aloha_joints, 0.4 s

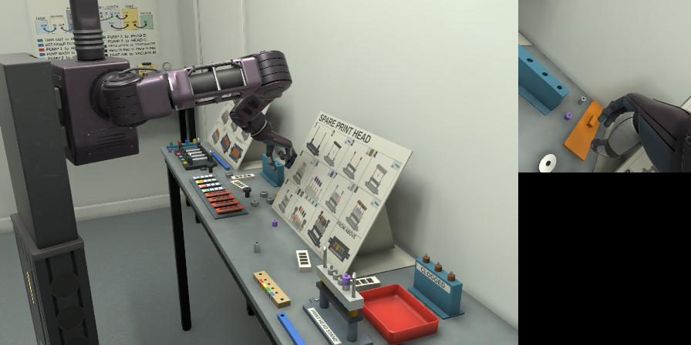R joints 100 22 -123 105 48 -72 113, 539 -61 99, 6 -5 -100, 96 -26 7, 27, tips 12 19 104, 20 59 105, 5 59 105, -8 33 56, -18 33 50. Torso joints 719. Base. Camera -289 -1178 559, 53 79 -33, 82 -56 -3
[1.740, 0.384, -2.153, 1.837, 0.839, -1.253, 1.979, 0.33, 0.012, 0.019, 0.104, 0.020, 0.059, 0.105, 0.005, 0.059, 0.105, -0.008, 0.033, 0.056, -0.018, 0.033, 0.050, 0.719, 0.000, 0.000, 0.000]

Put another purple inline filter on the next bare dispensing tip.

[1.591, 0.239, -2.131, 1.501, 0.876, -1.117, 1.886, 0.34, 0.012, 0.019, 0.104, 0.020, 0.059, 0.105, 0.005, 0.060, 0.105, -0.008, 0.033, 0.056, -0.017, 0.033, 0.050, 0.719, 0.000, 0.000, 0.000]
